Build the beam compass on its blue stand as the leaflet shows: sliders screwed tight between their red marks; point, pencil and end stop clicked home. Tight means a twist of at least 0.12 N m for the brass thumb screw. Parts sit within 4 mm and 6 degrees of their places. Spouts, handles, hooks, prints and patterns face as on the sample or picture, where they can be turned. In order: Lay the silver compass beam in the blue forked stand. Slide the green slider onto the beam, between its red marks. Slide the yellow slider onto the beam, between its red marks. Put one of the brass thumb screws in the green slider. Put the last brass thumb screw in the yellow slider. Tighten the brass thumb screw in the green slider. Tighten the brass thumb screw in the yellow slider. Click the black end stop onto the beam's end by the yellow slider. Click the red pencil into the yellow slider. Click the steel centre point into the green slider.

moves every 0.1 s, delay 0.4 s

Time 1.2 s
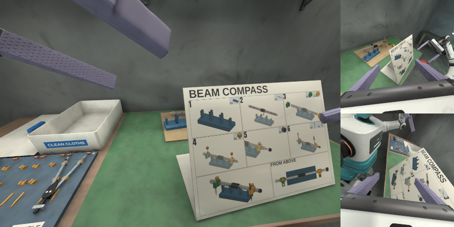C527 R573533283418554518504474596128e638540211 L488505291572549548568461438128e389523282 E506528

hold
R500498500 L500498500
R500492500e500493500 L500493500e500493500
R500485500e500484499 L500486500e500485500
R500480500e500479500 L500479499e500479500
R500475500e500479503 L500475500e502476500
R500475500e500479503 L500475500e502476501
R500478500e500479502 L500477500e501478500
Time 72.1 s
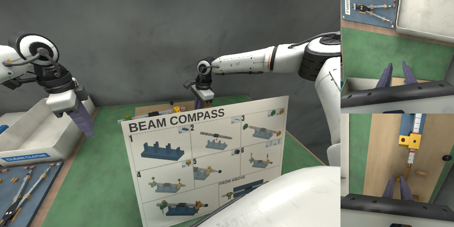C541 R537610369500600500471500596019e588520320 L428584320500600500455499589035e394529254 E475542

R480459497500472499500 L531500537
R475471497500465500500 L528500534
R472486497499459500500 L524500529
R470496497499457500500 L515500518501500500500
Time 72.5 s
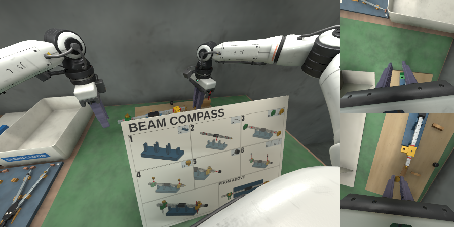C541 R533595369500600501455499590019e589518319 L439584332500600500455500590035e406529263 E475542

R470500497500457500500 L507500508
R470501497501458500500 L501500503
R473503497501461500500e480501505 L500499502
R482509498500473501500e487502504
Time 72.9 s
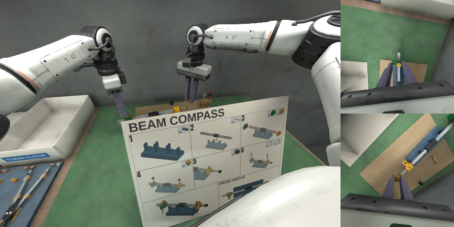C541 R522584367500600500415500552019e582514320 L451584346500600499456500590035e429527274 E475542

R491514499500487501500
R497512500
R500507500500499500500 L500501500
R500503500
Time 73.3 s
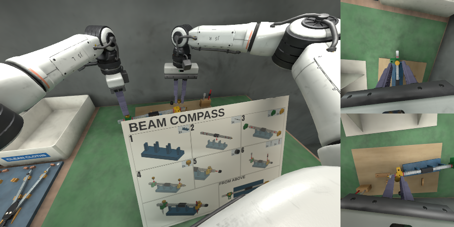C541 R510585366500600500400501496019e572515323 L452584347500600500455500590035e434527275 E475542

hold
hold
hold
L501509500
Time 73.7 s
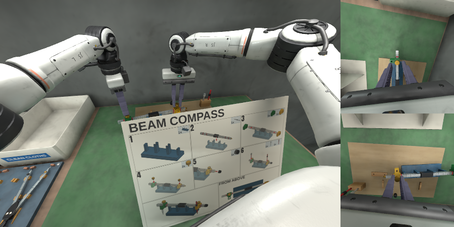C541 R508590366500600500401500489019e571517324 L452584347500600500455500590035e434527275 E475542

L501517500
L500520500499499499500
L500516500
L501510500500500500500
hold
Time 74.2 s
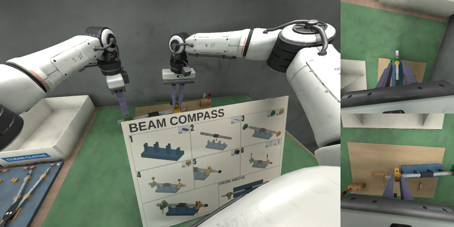C541 R508590366500600500401500489019e571517324 L452585347500600500455500590035e433528275 E475542

hold
L500500500500500500465
hold
hold
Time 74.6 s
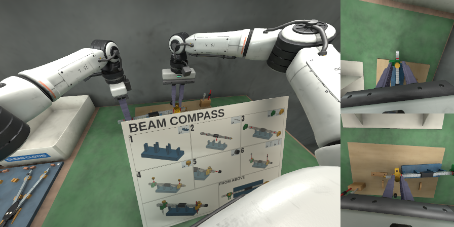C541 R508590366500600500401500489019e571517324 L452592347501600500455501589035e433532275 E475542

hold
hold
hold
hold
hold
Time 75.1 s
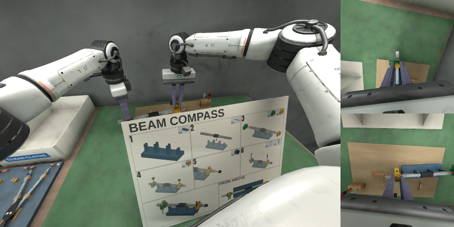C541 R508590366500600500401500489019e571517324 L452592347500600500455500589019e433532275 E475542

R500501500
R500504501
R500505501
R500505501
R500505500
R500504500
hold
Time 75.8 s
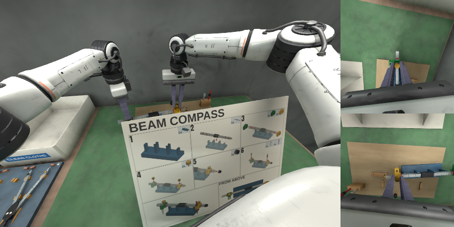C541 R508591366500600500401500489019e571517324 L452592347500600500455500589018e433532275 E475542

hold
R500501500500522500500 L500500500500523500500
R500501500500544500500 L500501500500546500500
R501501500500552500500e498495499 L500501500500553500500
R501501500500552500500 L500501500500553500500
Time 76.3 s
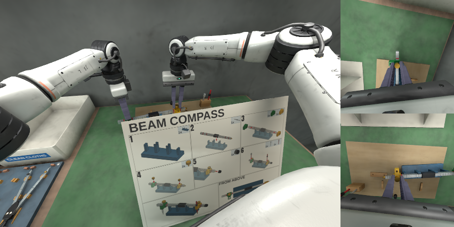C541 R508592366500600500401500489019e571518325 L452592347500600500455500589018e433532275 E475542

R501501500500552500500 L500501500500554500500
R501501500500552500500e498493498 L499501500500554500500
R500501500500553500500 L499501500500554500500
R501501500500553499500 L499501500500554500500
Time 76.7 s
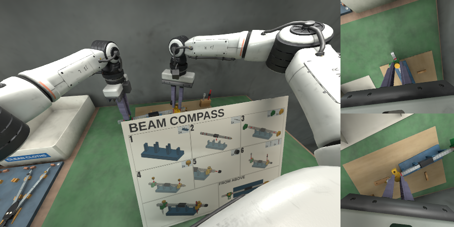C541 R508592366500600500408500540019e570517324 L452592347500600500507500600018e433532275 E475542

R501501500500552500500 L499501500500554500500
R501501500500552500500e498493498 L499501500500554500500
R501501500500553500500 L499501500500554500500
R500501500500553499500e499499500 L500501500499554500500
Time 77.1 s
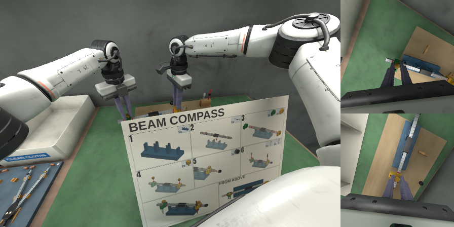C541 R508592366500600500464500593019e569514323 L452592347500600500577500564018e432532275 E475542

R500501500500552499500 L500501500499554500500
R500501500500552500500 L500501500500554500500
R500501500500553500500e501502500 L500501500500554500500
R500501500500553499500 L500501500500554500500
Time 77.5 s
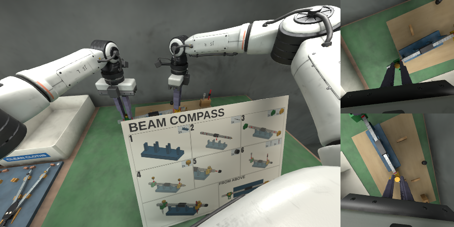C541 R509592366500600500541500591019e569511323 L452592347500600500599500487018e432532275 E475542

R500501500500552500500 L500501500499554500500
R500501500500552500500e500499500 L500501500499554500500
R500501500500553500500e501502501 L500501500500554500500
R500501500499553499500 L500501500500554500500
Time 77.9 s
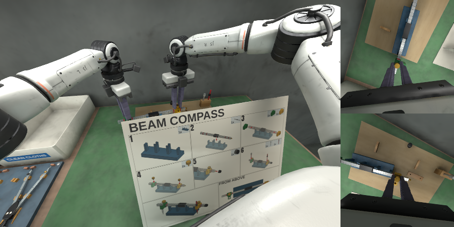C541 R509592366500600500594500535019e569512323 L452592347500600501559501419018e432532275 E475542

R500501500499552499500e499501500 L500501500499554500500
R501501500500552499500 L500501500499554500500
R501501500500553500500 L500501499500554500500
R500501500500553500500 L500501499500554500500
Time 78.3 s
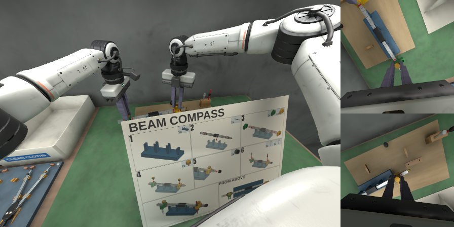C541 R508592366500600500591501458019e569511323 L451592347500600501481501402018e432532275 E475542

R500501500500552500500 L500501499499554500500
R500501500500549500500 L500501500499551500500
R500501500499531500500 L500501499500532500500
hold
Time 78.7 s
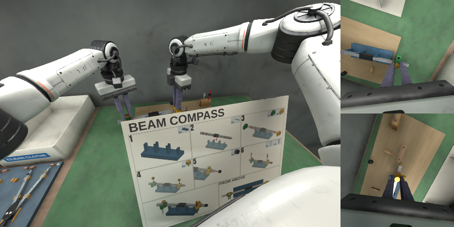C541 R508592366500600500534500406019e568510322 L452592347500600501416501446018e431532275 E475542

hold
R500501500500500500500
hold
R500501500500500500510 L500501500499500500510
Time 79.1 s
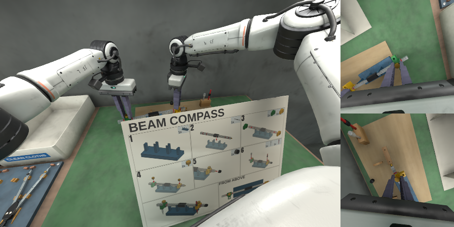C541 R508592366500600500469500405019e567508322 L452592347501600500401501511018e432532275 E475542

R500501500500500500507 L500501500499500500508
hold
R500501500
R500500500500495500500 L500500500500496500500
R500500500500476500500 L500499500500477500500
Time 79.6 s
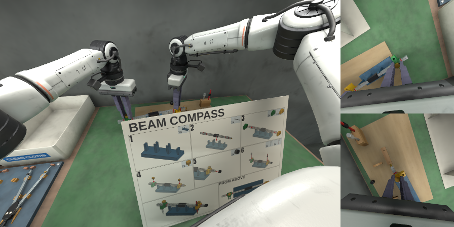C541 R509592366500600500467500405019e567508322 L452592347501600500401501513018e432532275 E475542

R500500500500457500500 L500499500500456500500
R500500500500448500500 L500500500500447501500
R500500500500446500500 L499500500500445501500
R500500500500445500500 L500500500500445500500
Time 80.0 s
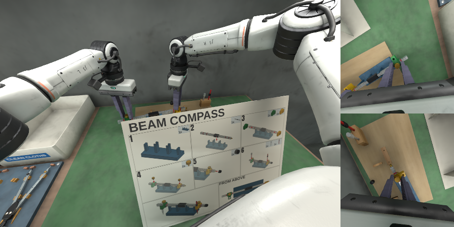C541 R509593366500600500470500405026e567508322 L452593347501600500401501511026e432532275 E475542

R500499500500445500500 L500500500500445500500
R500500500500445500500 L500500500500446500500
R500500500500445500500 L500499500500446500500
R500500500500446500500 L500499500501445500500
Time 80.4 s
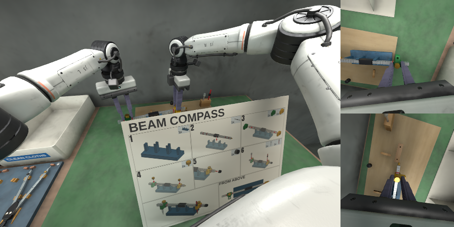C541 R509593366500600500541500409026e569512323 L452592347500600500419500441026e432532275 E475542

R500500500500446500500e501503501 L500500500501445500500
R500500500500445500500 L500500500500445500500
R500500500500445501500 L500500500500445500500
R500500500499446500500 L500500500500446500500
